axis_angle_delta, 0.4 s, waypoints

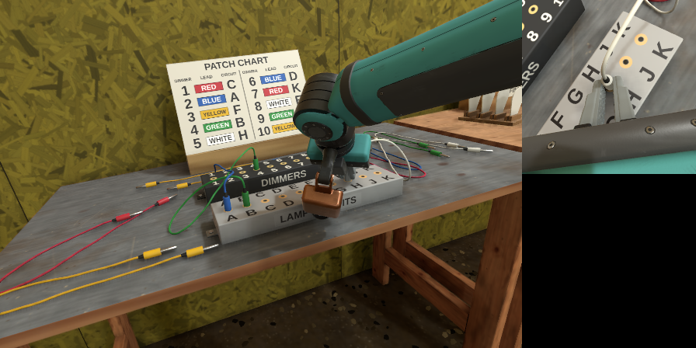R 411 -89 67, 33 -58 -75, -87 -50 0, 12. Camera 4 355 312, 81 -46 -36, -53 -84 -11

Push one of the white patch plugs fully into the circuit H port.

position: -0.3 0.5 1.3; rotation: 0.74 0.35 -0.57 1.0; gripper: 2.7
